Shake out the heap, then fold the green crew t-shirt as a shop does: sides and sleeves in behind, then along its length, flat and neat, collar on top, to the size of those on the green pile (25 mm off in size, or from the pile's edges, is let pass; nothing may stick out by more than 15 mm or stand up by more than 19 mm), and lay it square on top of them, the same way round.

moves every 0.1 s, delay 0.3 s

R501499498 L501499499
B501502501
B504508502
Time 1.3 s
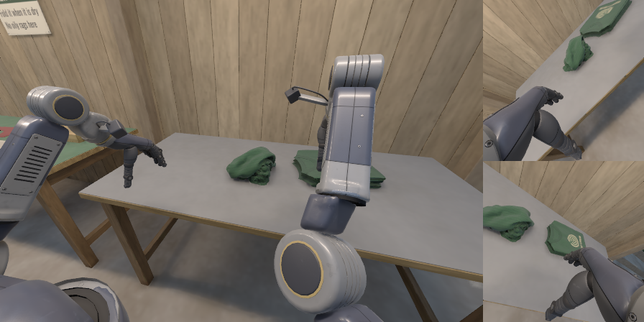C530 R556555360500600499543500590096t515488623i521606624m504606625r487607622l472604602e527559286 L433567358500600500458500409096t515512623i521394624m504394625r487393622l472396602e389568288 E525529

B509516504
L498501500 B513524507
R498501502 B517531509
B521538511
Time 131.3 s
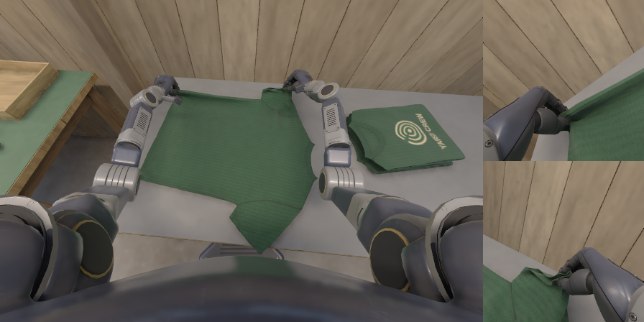C563 R549633413459582539497456590000t516543625i522552626m503550627r488547622l472549609e566611294 L426642417505587548491549413000t516457624i522446627m506451627r488453622l472452609e422606293 E500562

R495481478502497498500 L498492492501501499500
R494482476503497498500 L498492491502501499500
R493483474503496498500 L498492490502501500500
R493485472503496498500 L499493490502502500500
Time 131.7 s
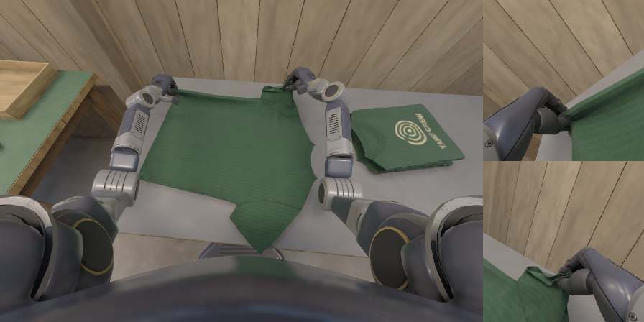C563 R547625405460582540492453588000t516543625i522552626m503550627r488547622l472549609e566615288 L426639415506587549490550414000t516457624i522446627m506451627r488453622l472452609e421609290 E500562

R493486471503496498500 L498494490
R493489470503496497500 L498494490501501500500
R493491469503495497500 L498495489502501500500
R493494468503495497500 L498497488502502499500
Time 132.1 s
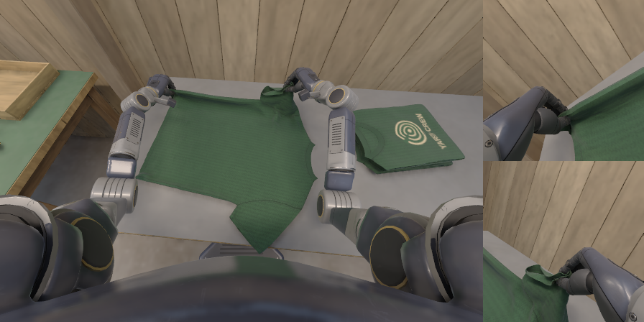C563 R544618394461582542486449585000t516543625i522552626m503550627r488547622l472549609e565619280 L425636411508585551488552415000t516457624i522446627m506451627r488453622l472452609e420611286 E500562

R492496468503496497500 L497498489502502499500
R492499468503496497500 L497499489502502500500
R492501468503495497500 L498499488
R493504469503495497500 L498500488501501500500
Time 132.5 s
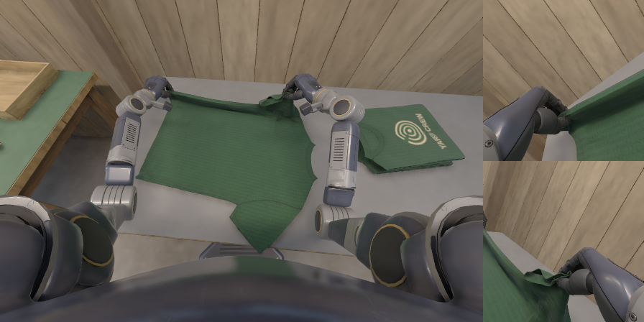C563 R541614380462581544478446581000t516543625i522552626m503550627r488547622l472549609e563624271 L424635407509584553487554417000t516457624i522446627m506451627r488453622l472452609e419613282 E500562

R493507469503495497500 L498502489502502499500
R493509470503496498500 L498503490502502499500
R493511471503496498500 L498503490502501500500
R494513472503496497500 L498504490502501500500
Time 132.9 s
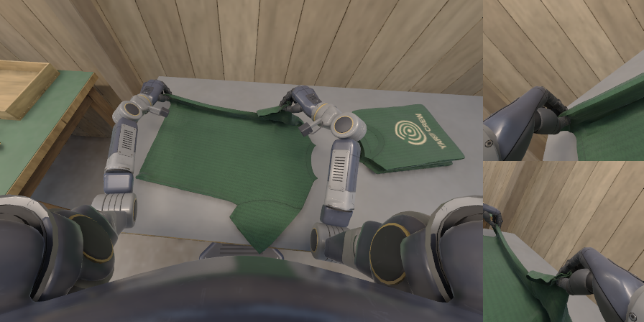C563 R538616367463581545470443577000t516543625i522552626m503550627r488547622l472549609e559627259 L423635402510583555485556419000t516457624i522446626m506451627r488453622l472452609e420616277 E500562

R494515474503496497500 L498505490e498502492
R494516476502497498500 L498505491501501500500e498502493
R495517477502497498500 L499506492501502500500
R496518479502497498500 L499506493501502500500
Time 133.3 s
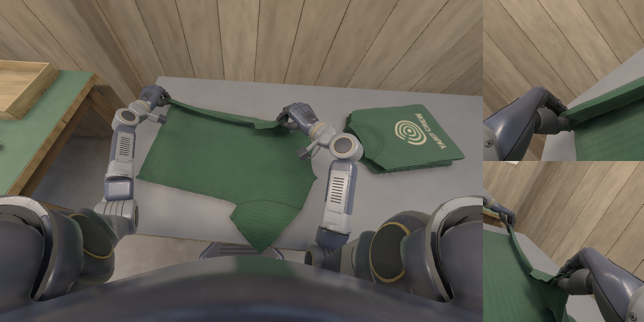C563 R535621354463580547464441572000t516543625i522552626m503550627r488547622l472549609e554628246 L422637398512581557484559421000t516457624i522446626m506451627r488453622l472452609e421618273 E500562

R496518481502497498500 L499506493501501500500
R496518483502498499500 L499506493
R497519485501498499500 L499506494501501500500
R498518486501498499500 L499506495
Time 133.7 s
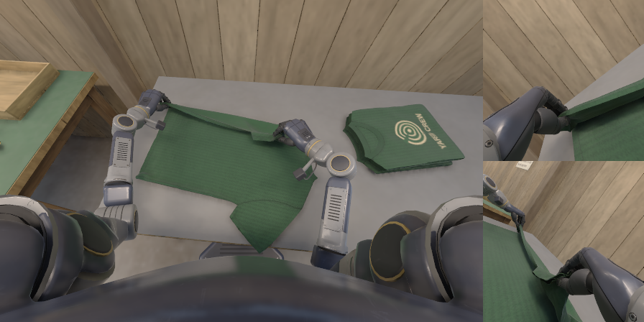C563 R532629345464580548459440568000t516543625i522552626m503550627r488547622l472549609e548627234 L421640395513580558482560422000t516457624i522447626m506451627r488453622l472452609e421619270 E500562

R497517487501498499500 L499506495501500500500
R498516489501498499500 L500505496501500500500
R498516490501498499500e492496493 L500505496
R499515491501499499500 L500505497501501500500
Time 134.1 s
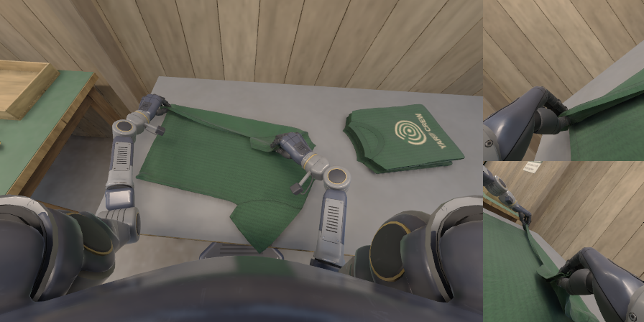C563 R531637339463579549456439566000t516543625i522552626m503550627r488547622l472549609e544624226 L420643393514580559481561423000t516457624i522447626m506451627r488453622l472452609e422620268 E500562

R499512493 L500504497
R499507496
R500502498
L500499499
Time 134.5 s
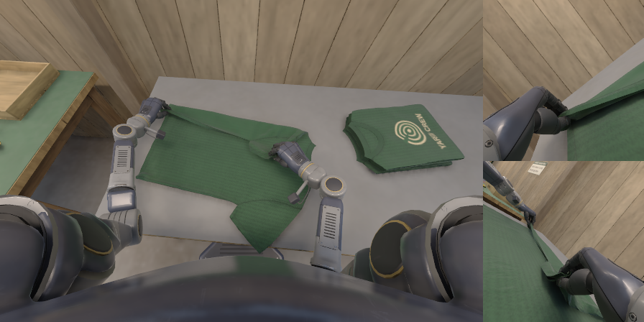C563 R530644335464579550454439564000t516543625i522552626m503550627r488547622l472549609e541622222 L420646392514579560481562424000t516457624i522447626m506451627r488453622l472452609e423621267 E500562

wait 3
Rt504532483i498483492m502490494r499502500l500502500 Lt503469483i497520491m499510494r500497500l500497500
Rt501511493i499498497m501504498r499511501l499510501 Lt501489494i499505497m499496498r500492500l499489501
Rt500489499i500514501m501514499r499520500l499517501 Lt499512500i499488500m499486500r500483500l499482501
Rt499481500i500515500m500516499r500515500l500517500 Lt499519500i499485499m500482499r500481500l500482500
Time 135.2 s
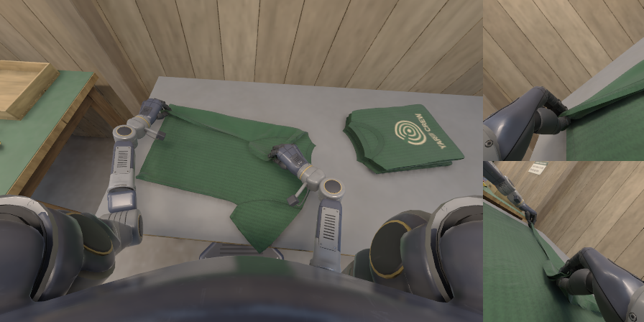C563 R529645334464579549454439564000t516543625i522552626m503550627r488547622l472549609e541622221 L420646392514579560481562424000t516457624i522447626m506451627r488453622l472452609e424621267 E500562

Rt499478501i500514499m501515498r501508499l501510499 Lt500522501i498484499m500483499l501490499
Rt499488501i500507499m500509499r501506500l501507499 Lt500512500i499492499m500491499r500493500l501494499
Rt500497500i500502499m500503500 Lt500503500i499498500m500497500
Ri500499500r500503500 Li500501500
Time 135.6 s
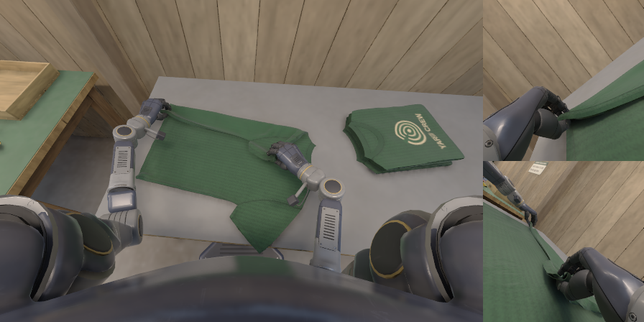C563 R529645334464579549454439564013t516535623i521564626m504562626r487564622l471565610e541622221 L420646392514579560481562424012t515465624i522437626m504438626r488437622l471435610e424621267 E500562

Rt500501500
Lm500501500
R503498496 L500499497
R506497490 L499498493
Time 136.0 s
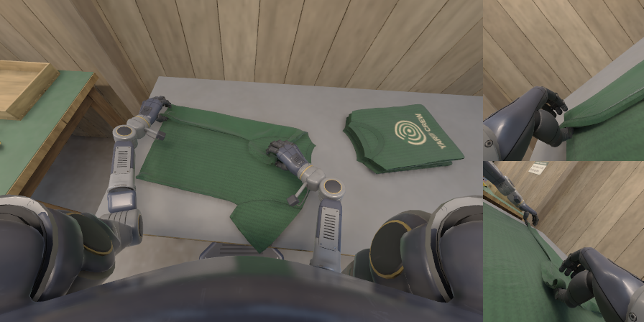C563 R529645334464579549454439564031t515524624i521569625m504570625r488570622l472572609e541622221 L420646392514579560481562424031t515476624i521430625m504430625r488430622l472429609e424621267 E500562

R509495483 L498497487
R512493478 L497496482
R510491481499502499500 L496493482499500500500
R506489489496505498500e501494486 L496492485498500500500
R503487494494507497500e505494486 L497490489496500501500
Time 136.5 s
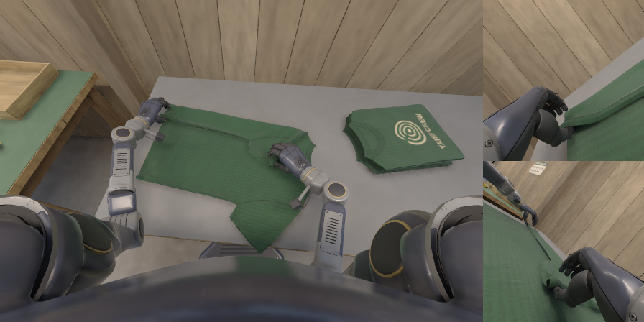C563 R532644331464579549454439564030t515524624i521569625m504570625r488570622l472572609e539621219 L419646389514579560481562424030t515476624i521430625m504431625r488430622l472429609e425622265 E500562

R501486496494509497500e500494488 L497488492493500501500
R501485497494510497500 L497486493492500502500
R501484497494510497500 L497485494492500502500
R500483498494510497500 L497482495492500502500
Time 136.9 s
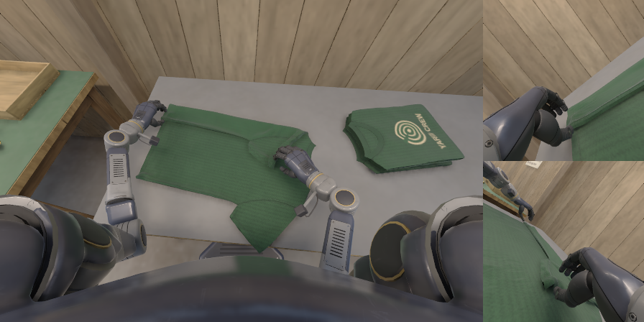C562 R535639325469582548456443570030t515524624i521569625m504569625r488570622l472572609e538617213 L418642383514581557481559422030t515476624i521430625m504431625r488430622l472429609e426624261 E500562

R500483499494510497500e504500498 L497481496492500502500
R500483499494509497500e507502501 L497481497493500502500
R500484499494508498500 L498481499494500501500
R501487499495507498500 L499484499495500501500
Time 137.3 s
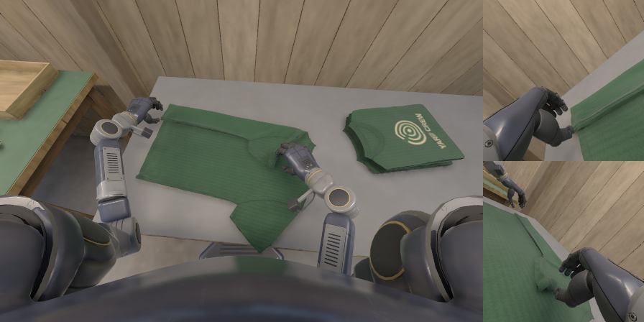C562 R535632324480588543465452581030t515524624i521569625m504569625r488570622l472572609e536615210 L416636380511587547480548415030t515476624i521430625m504431625r488430622l472429609e422622262 E500562

R501491499497505498500 L499488499496500501500
R501494499498503499500 L500493499
hold
hold
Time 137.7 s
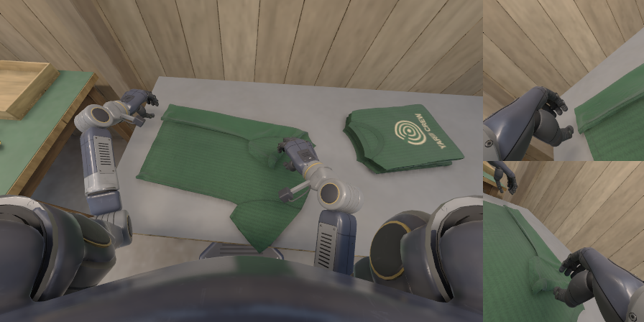C562 R535626324489592537474461588030t515524624i521569625m504569625r488570622l472572609e537617211 L415629379509592538479539411030t515476624i521430625m504431625r488430622l472429609e417619266 E500562

L501499500
hold
hold
R501501499
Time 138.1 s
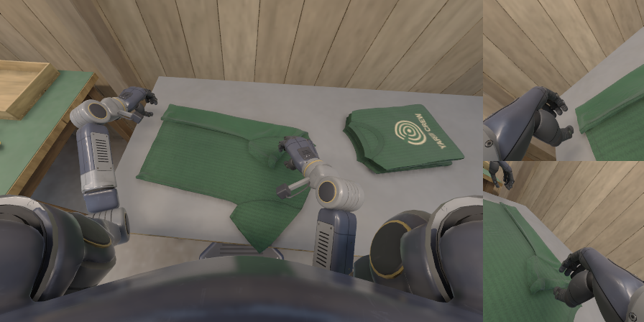C562 R535625324491593536476463590030t515524624i521569625m504569625r488570622l472572609e538617213 L414627379509593537479538410030t515476624i521430625m504431625r488430622l472429609e416618267 E500562

hold
hold
hold
B497502499
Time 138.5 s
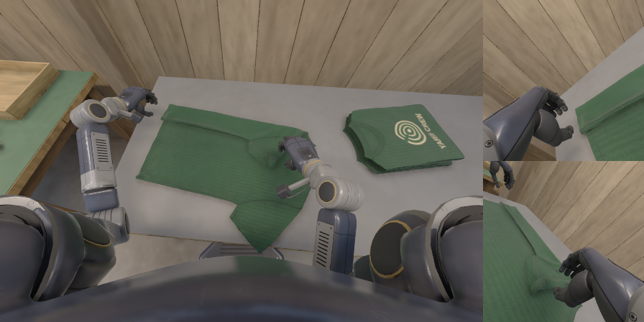C563 R535625324491593536476463590030t515524624i521569625m504569625r488570622l472572609e538617213 L414627379509593537479538410030t515476624i521430625m504431625r488430622l472429609e416618267 E500562

B489506495
B479513490
R499498496 L499497495500500500500 B469520485
B461525481
B454529478
